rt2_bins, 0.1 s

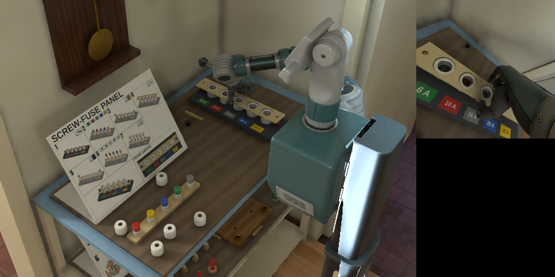R 541 -375 69, -2 0 -100, 0 -100 0, 32, tips 16 15 109, 16 78 109, 6 45 63, -11 43 56, -22 42 51. Base. Camera -354 931 1309, 46 -58 -67, -79 -62 0

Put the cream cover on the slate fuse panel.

0 128 128 125 128 128 128 209 128 128 128 128 128 128 128 128 128 128 128 128 128 128 128 128 128 128
